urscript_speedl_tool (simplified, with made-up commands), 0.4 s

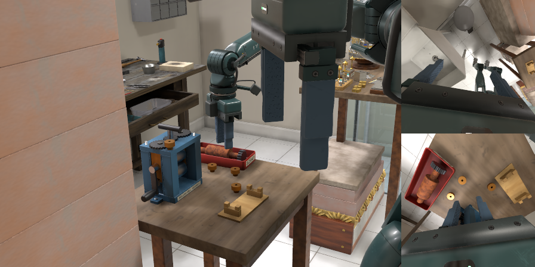R 42 450 1151, -1 100 0, 40 1 -92, 38. L 74 147 399, 0 100 0, -12 0 99, 110. Base. Camera 561, -2 35 94, 100 4 0

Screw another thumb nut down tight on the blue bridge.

right: speedl(in_tool([0.083, -0.019, 0.120, -0.01, 0.01, -1.31]), a=5)
right: rq_move(166)
left: speedl(in_tool([0.000, 0.000, 0.000, 0.00, 0.00, 0.00]), a=5)
left: rq_move(0)
set_base([0.000, 0.000, 0.000])
